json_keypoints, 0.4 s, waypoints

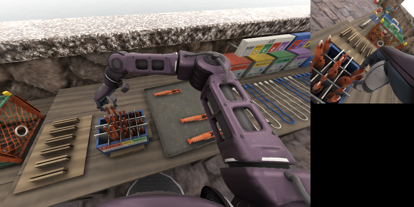R 395 183 177, -6 -2 -100, -28 96 0, 17, tips 13 18 105, 13 59 105, 5 37 55, -8 35 49, -18 34 44. Base. Head -1 50. Camera 128 -3 522, 64 -2 -77, -3 -100 0
{"arm": {"points": [402.9, 185.7, 297.0, 400.5, 165.3, 177.3, 390.0, 200.9, 177.2], "thumb": [12.9, 18.1, 104.5], "index": [12.9, 58.9, 105.3], "middle": [5.4, 36.9, 54.7], "ring": [-8.2, 34.6, 48.6], "little": [-18.2, 34.2, 44.0]}, "base": [0.0, 0.0, 0.000], "head": [-0.026, 0.872]}

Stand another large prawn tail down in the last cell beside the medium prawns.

{"arm": {"points": [400.9, 185.2, 295.7, 398.9, 162.9, 176.1, 387.3, 202.3, 176.0], "thumb": [12.8, 15.0, 104.5], "index": [12.5, 62.5, 105.4], "middle": [5.3, 36.9, 54.9], "ring": [-8.2, 33.8, 48.5], "little": [-17.8, 33.8, 44.6]}, "base": [-0.2, 0.1, 0.000]}
